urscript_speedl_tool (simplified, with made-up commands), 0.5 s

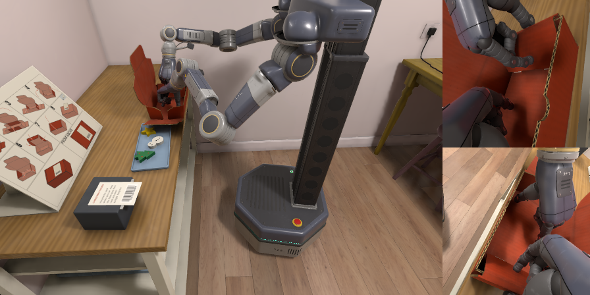R -232 503 1083, 3 97 24, -11 24 -96, 14, tips 16 30 124, 15 73 125, 6 44 69, -10 41 61, -22 40 55. L -235 537 947, -13 98 -12, 75 1 -67, 72, tips 15 13 123, 15 -103 124, 7 -44 74, -10 -40 66, -21 -39 59. Base. Camera 1310, -1 63 78, 100 2 0

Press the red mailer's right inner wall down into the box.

right: speedl(in_tool([0.001, -0.005, 0.000, 0.00, 0.00, 0.00]), a=5)
right: rq_move(255)
right: set_thumb([0.003, 0.017, -0.005])
right: set_index([0.002, -0.016, -0.003])
right: set_middle([0.000, 0.001, -0.004])
right: set_ring([0.000, 0.002, -0.003])
right: set_little([0.001, 0.000, -0.002])
left: speedl(in_tool([0.000, 0.000, 0.000, 0.00, 0.00, 0.00]), a=5)
left: rq_move(105)
left: set_thumb([0.000, -0.002, 0.001])
left: set_index([0.000, 0.000, 0.000])
left: set_middle([0.000, 0.000, 0.000])
left: set_ring([0.000, 0.000, 0.000])
left: set_little([0.000, 0.000, 0.000])
set_base([0.000, 0.000, 0.000])
